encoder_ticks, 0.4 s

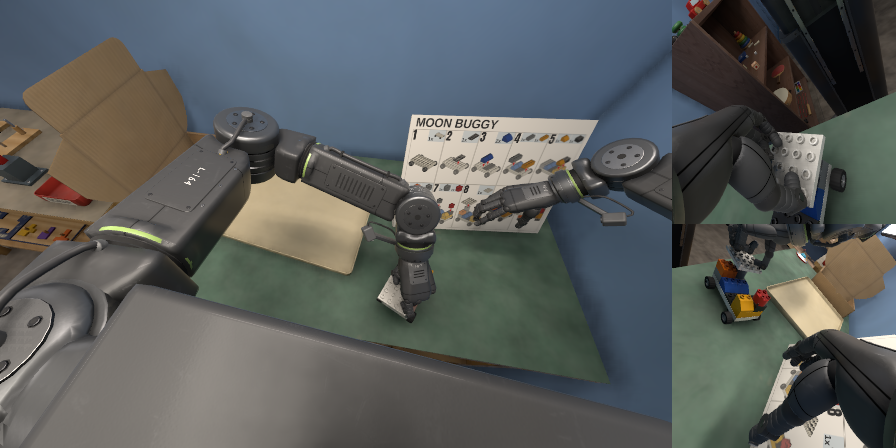R joints 95 66 -109 92 129 -67 -84, 469 -289 138, 0 0 -100, -11 99 0, 80, tips 13 -7 104, 18 85 106, 3 85 106, -11 86 102, -23 82 89. L joints 81 7 -102 105 112 -63 -67, 266 -88 97, 2 3 -100, 92 40 2, 20, tips 14 -17 90, 14 -62 91, 5 -37 60, -8 -34 53, -19 -33 47. Torso joints 726. Camera 120 14 580, 50 12 -86, 23 -97 0
3125,2794,812,3092,3521,1287,1096,80,13,-7,104,18,85,106,3,85,106,-11,86,102,-23,82,89,2975,2133,888,3244,3319,1326,1281,20,14,-17,90,14,-62,91,5,-37,60,-8,-34,53,-19,-33,47,726

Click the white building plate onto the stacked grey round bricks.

3123,2794,811,3092,3521,1288,1095,80,13,-7,105,18,86,105,3,86,106,-11,86,102,-23,85,87,3018,2151,921,3275,3359,1305,1298,21,14,-17,91,13,-63,91,5,-37,62,-8,-34,55,-18,-32,50,727
